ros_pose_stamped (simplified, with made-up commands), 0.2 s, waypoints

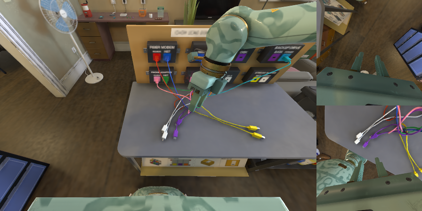R 389 -129 184, -17 13 -98, 63 -75 -21, 34. L 268 451 233, 20 7 -98, -35 94 -1, 34. Base. Head 0 51. Camera 153 0 476, 63 0 -78, 0 -100 0
right_pose: {position: {x: 0.3887, y: -0.1286, z: 0.1836}, orientation: {x: -0.933, y: -0.343, z: 0.060, w: 0.090}}
right_gripper: {position: 0.0340}
left_pose: {position: {x: 0.2676, y: 0.4514, z: 0.2327}, orientation: {x: -0.177, y: 0.978, z: 0.016, w: 0.104}}
left_gripper: {position: 0.0340}
base: {forward: 0.0000, left: 0.0000, turn_left: 0.000}
head: {pan: -0.001, tilt: 0.894}

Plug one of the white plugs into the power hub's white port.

right_pose: {position: {x: 0.3561, y: -0.0885, z: 0.1506}, orientation: {x: -0.980, y: -0.053, z: 0.170, w: 0.089}}
left_pose: {position: {x: 0.2681, y: 0.4514, z: 0.2326}, orientation: {x: -0.181, y: 0.978, z: 0.017, w: 0.105}}
base: {forward: -0.0001, left: 0.0000, turn_left: 0.000}
head: {pan: 0.015, tilt: 0.890}
